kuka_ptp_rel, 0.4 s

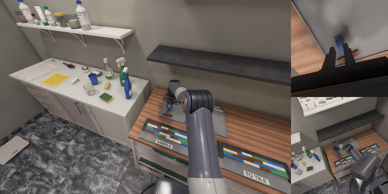R joints -23 65 46 0 69 -153, 630 247 870, 0 0 -100, -7 -100 0, 22. Torso joints 504. Base. Camera 18 188 1535, 67 29 -69, 40 -92 0

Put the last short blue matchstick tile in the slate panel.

PTP_REL {A1 0.02, A2 1.40, A3 0.05, A4 0.00, A5 -1.44, A6 -0.02}
GRIP(21.3)
